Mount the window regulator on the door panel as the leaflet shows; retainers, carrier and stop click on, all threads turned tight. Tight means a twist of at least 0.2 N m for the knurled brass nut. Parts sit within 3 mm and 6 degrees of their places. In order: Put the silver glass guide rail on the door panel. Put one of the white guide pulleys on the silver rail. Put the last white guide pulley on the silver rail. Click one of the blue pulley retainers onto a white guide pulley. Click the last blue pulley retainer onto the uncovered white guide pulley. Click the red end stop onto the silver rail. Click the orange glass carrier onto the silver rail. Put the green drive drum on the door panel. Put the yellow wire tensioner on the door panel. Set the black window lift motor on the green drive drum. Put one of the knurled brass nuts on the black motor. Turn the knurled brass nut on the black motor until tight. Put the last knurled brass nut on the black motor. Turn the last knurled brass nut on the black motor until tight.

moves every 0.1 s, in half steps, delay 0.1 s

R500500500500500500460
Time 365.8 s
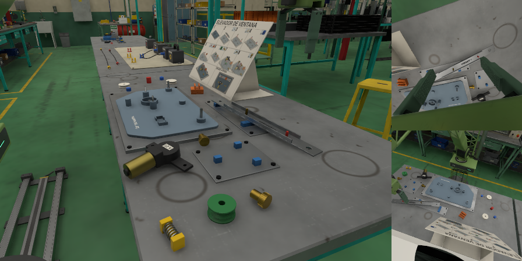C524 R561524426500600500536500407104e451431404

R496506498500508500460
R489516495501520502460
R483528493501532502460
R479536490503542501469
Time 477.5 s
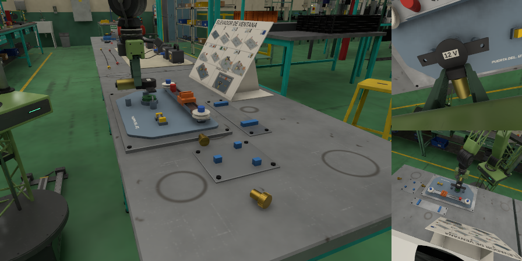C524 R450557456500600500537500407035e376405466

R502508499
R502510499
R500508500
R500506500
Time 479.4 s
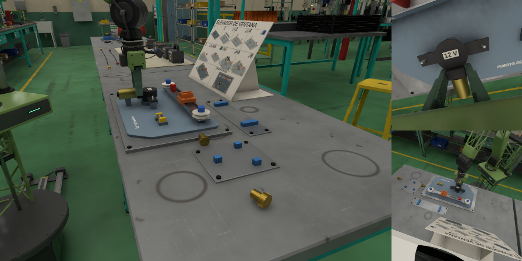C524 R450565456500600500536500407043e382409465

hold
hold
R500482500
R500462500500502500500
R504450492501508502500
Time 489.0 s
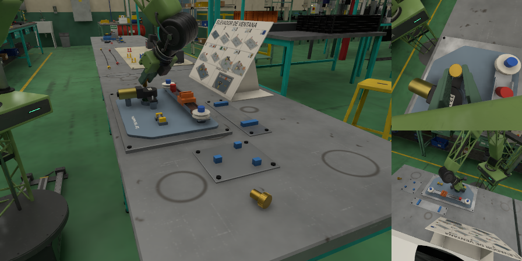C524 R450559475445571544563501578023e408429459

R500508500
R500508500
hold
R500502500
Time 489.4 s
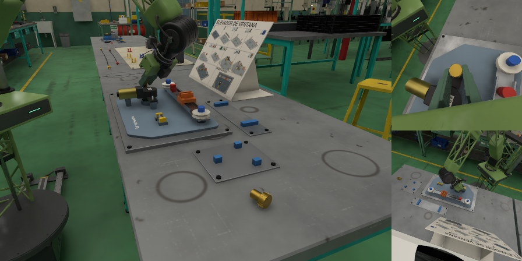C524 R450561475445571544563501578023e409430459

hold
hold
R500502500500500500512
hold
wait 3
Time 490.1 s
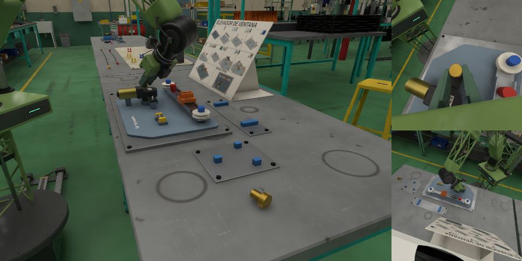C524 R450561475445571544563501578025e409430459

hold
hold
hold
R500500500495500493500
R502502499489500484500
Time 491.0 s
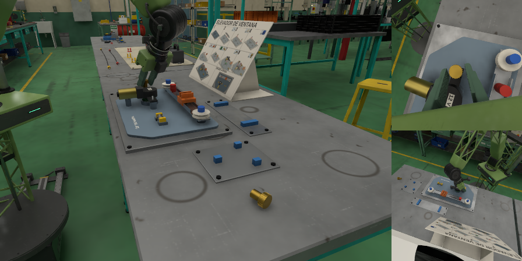C524 R451562474461586531563500578035e401423463

R505500497467500459500
R505500497467500459500
R505498494472500463500
R507496495478500472500
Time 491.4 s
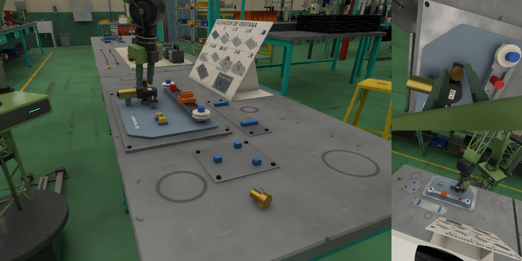C524 R452562473488599509563500577035e387412471

R503496498485500481500
R501498502492500491500
R500502500498500497465
hold
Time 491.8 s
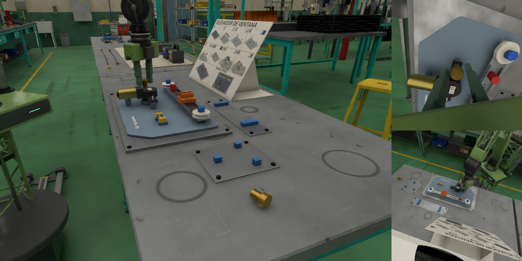C524 R453562473500600500563500578035e381408475

hold
hold
hold
hold
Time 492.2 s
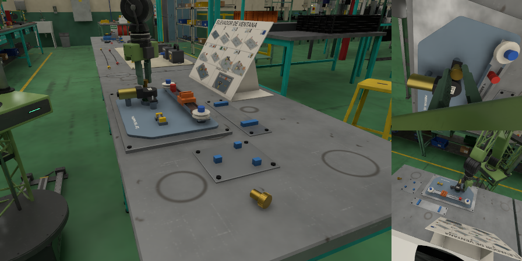C524 R453562473500600500563500577023e381408475

R500500500500518500500
R500500500500550500500
R500500500500572500500
R500500500501580502500
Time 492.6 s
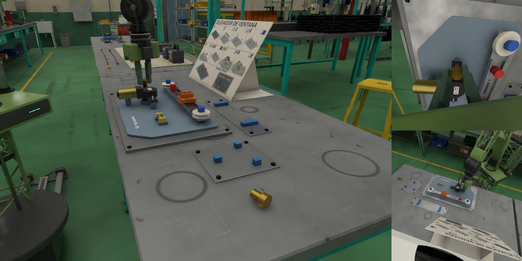C524 R453562473501600500580500560023e381408475

R500500500501582502500
R500500500500582500500
R500500500500580500500
R500500500500580500500
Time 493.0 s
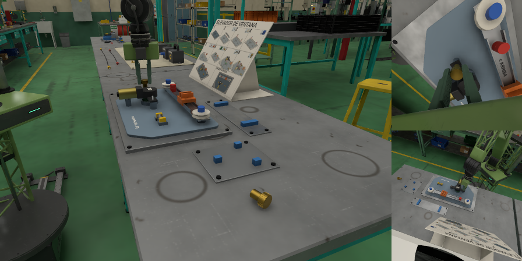C524 R453562473500600500600500503023e381408475

R500500500500580500500
R500500500501580502500
R500500500500582500500
R500500500500582500500
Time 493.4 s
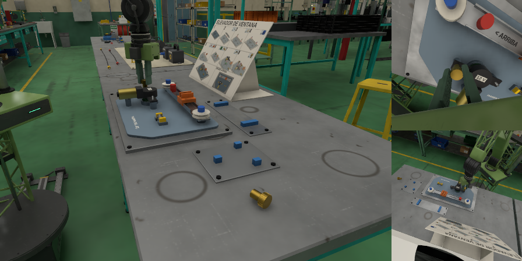C524 R453562473500600500584500445023e381408475

R500500500501580502500
R500500500500580500500
R498500501500582500500
R498500501500582500500
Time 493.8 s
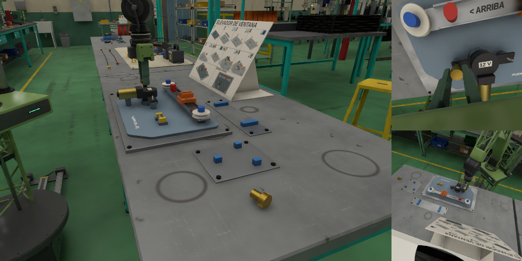C524 R453562473500600500544500410023e381408475

R498500501500580500500
R498500501502580499500
R498500501502580499500
R498500501500582500500
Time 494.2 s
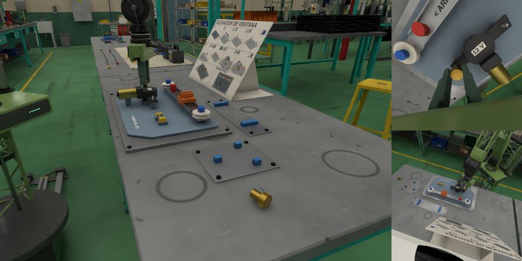C524 R453562473500600500477500403023e381408475

R498500501500582500500
R498500501502580499500
R498500501500580500500
R498500501500582500500
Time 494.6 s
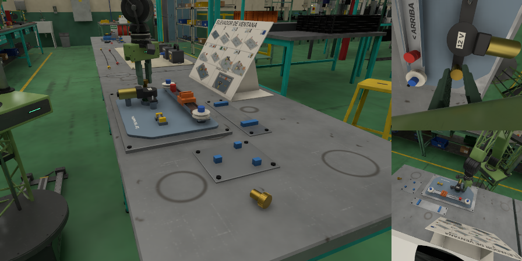C524 R453562473500600500425500434023e381408475

R499500503502582499500
R499500503502580499500
R499500503500580500500
R499500503500580500500
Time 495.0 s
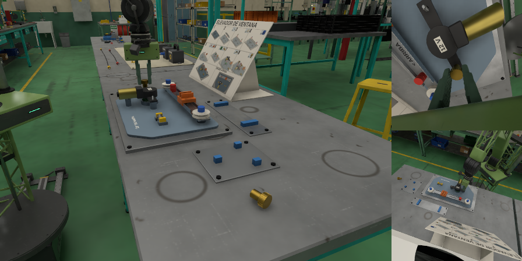C524 R453562473500600500401500489023e381408475

R499500503502580499500
R501500502502582499500
R501500502500582500500
R501500502500580500500
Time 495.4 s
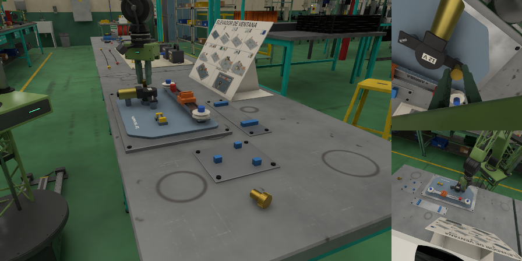C524 R453562473500600500412500548023e381408475

R501500502500580500500
R501500502499582498500
R501500502499582498500
R501500502500578500500
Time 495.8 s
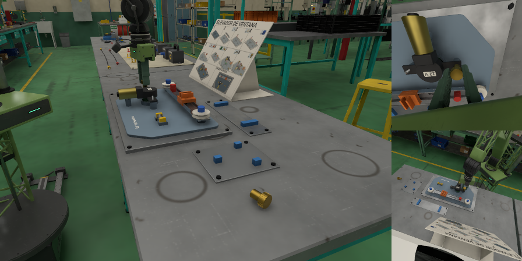C524 R453562473500600500456500590023e381408475

R501500502500554500500
hold
hold
hold
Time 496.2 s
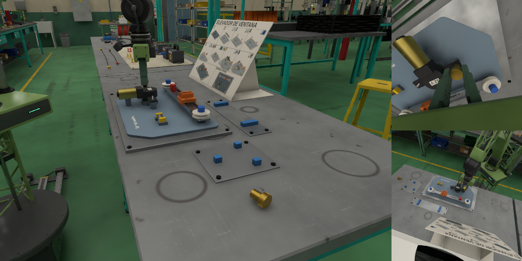C524 R453562473500600500486500599023e381408475

R501500502500498500512
R501500502500490500500
R500500500500462500500
R502500499500434500500
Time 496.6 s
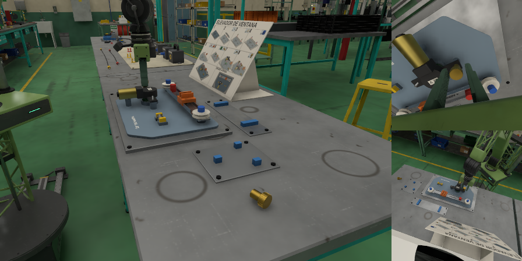C524 R453562473500600500479500598035e381408475

R500500500500420500500
R500500500500416500500
R500500500500416500500
R500500500500418500500
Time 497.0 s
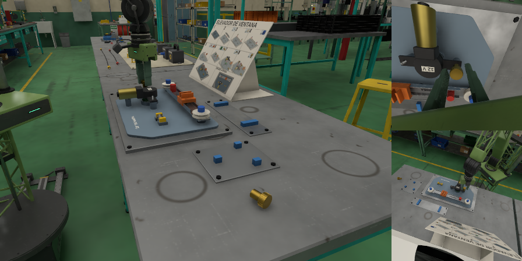C524 R453562473500600500428500569035e381408475

R500500500500418500500
R500500500502418499500
R500500500500418500500
R500500500500418500500
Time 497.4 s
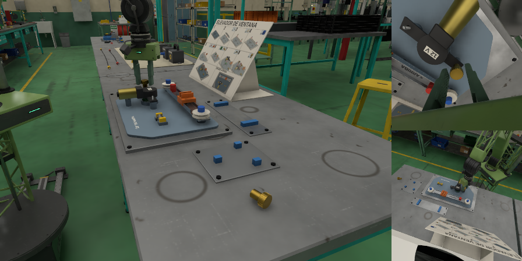C524 R453562473500600500402500522035e381408475

R500500500500418500500
R500500500500418500500
R500500500500418500500
R500500500500418500500
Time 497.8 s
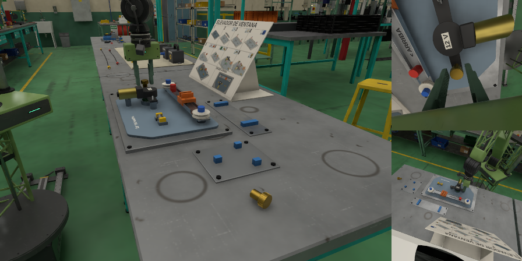C524 R453562473500600500411500454035e381408475

R500500500500418500500
R500500500500418500500
R500500500500418500500
R500500500500416500500
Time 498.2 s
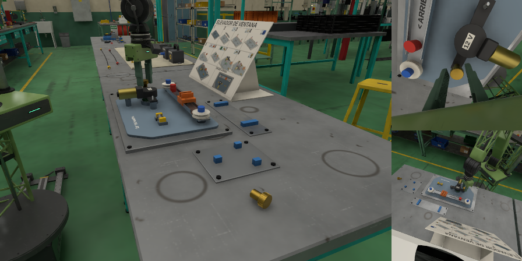C524 R453562473500600500455500411035e381408475

R500500500500416500500
R500500500500418500500
R500500500500418500500
R500500500500418500500
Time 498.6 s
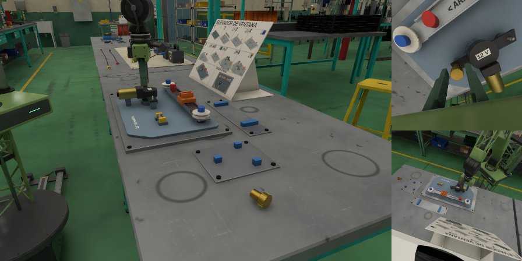C524 R453562473500600500516500401035e381408475

R500500500500418500500
R500500500500418500500
R500500500500418500500
R500500500500418500500
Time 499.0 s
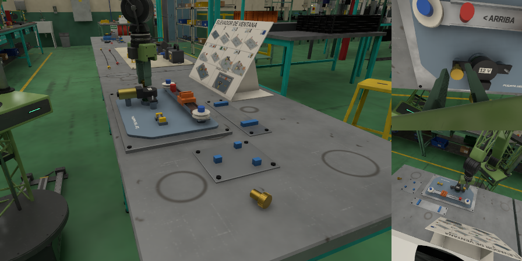C524 R453562473500600501565500424035e381408475

R500500500499418498500
R500500500499418498500
R500500500500418500500
R500500500500418500500
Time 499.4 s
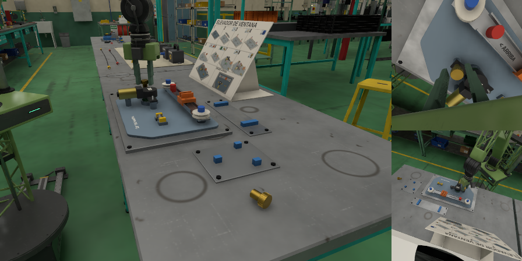C524 R453562473500600500599500484035e381408475

R500500500500418500500
R500500500498416501500
R500500500500416500500
R500500500500418500500
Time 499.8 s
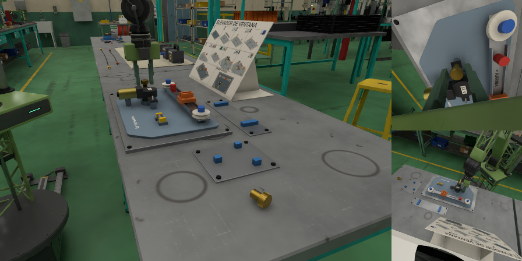C524 R453562473500600500589500545035e381408475

R499500498500418500500
R500500500500418500500
R500500500500418500500
R500500500500428500465
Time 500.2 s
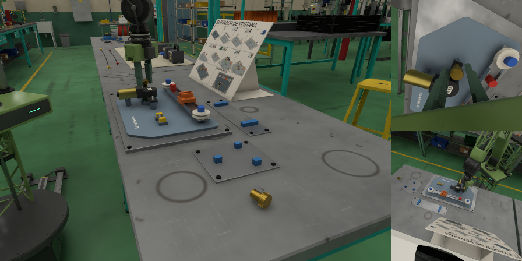C524 R453562473500600500547500588035e381408475

R500500500500456500500
R500500500500494500500
R500500500500538500500
R500500500500570500500
